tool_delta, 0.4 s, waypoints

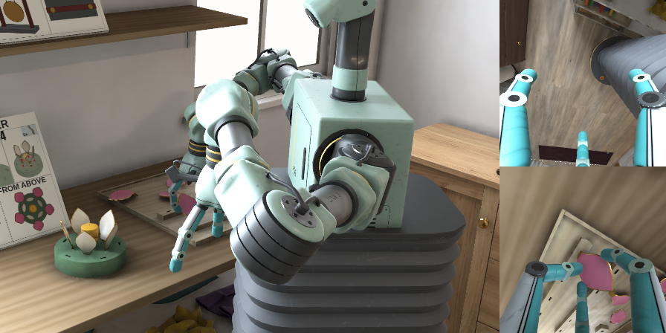R -91 793 1800, -6 100 6, -73 -9 68, 43, tips 0 -8 136, 35 19 148, -35 19 147. L -13 573 1128, 0 100 0, -10 0 99, 142, tips 0 82 147, 71 -41 147, -71 -41 147. Base. Camera 862, 2 35 94, 100 -6 0

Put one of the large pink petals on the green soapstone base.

R500501494500500500486t500500500i496499499m504499500 L500500500 B500500500
